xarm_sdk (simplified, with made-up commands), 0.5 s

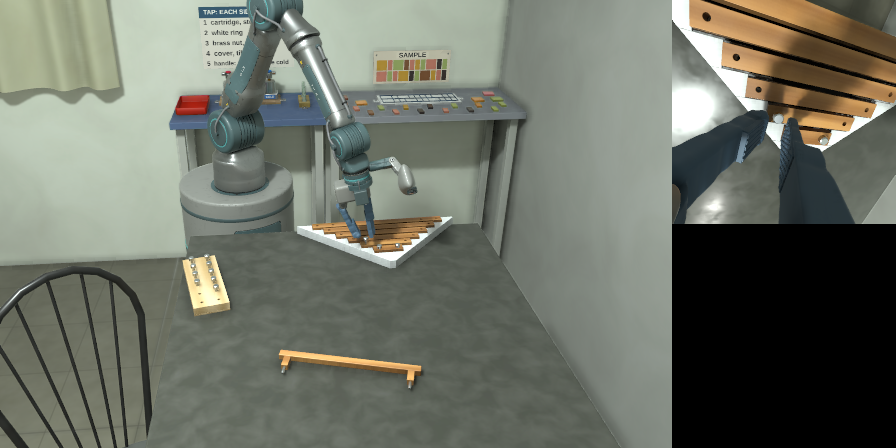R 493 165 815, 8 18 -98, 41 89 20, 19. Base. Camera 1700 -596 1584, -77 43 -46, 48 88 0
arm.set_servo_cartesian([493.3, 165.3, 815.1, 168.6, 0.0, 155.1])
arm.set_gripper_position(178)
base.move(0.0, 0.0, 0.0)

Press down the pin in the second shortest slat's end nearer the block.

arm.set_servo_cartesian([490.0, 158.9, 805.2, 170.2, -0.2, 155.2])
base.move(0.0, -0.1, 0.0)
